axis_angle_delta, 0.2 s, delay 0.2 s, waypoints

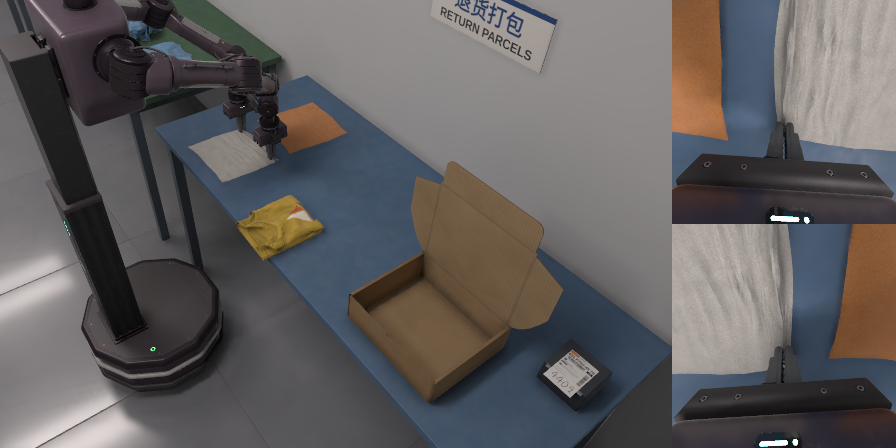R 531 -80 814, 1 0 -100, 100 0 1, 2. L 529 123 814, 1 0 -100, -100 -1 -1, 2. Base. Camera -287 -1461 2042, 45 55 -70, 80 -61 4

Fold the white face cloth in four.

right position: -2.5 -0.1 3.8; rotation: 0.00 -1.00 0.01 9.3; gripper: 0.0
left position: -2.5 0.1 3.8; rotation: 0.04 -1.00 -0.01 9.0; gripper: 0.6
base: 0.0 0.1 0.0
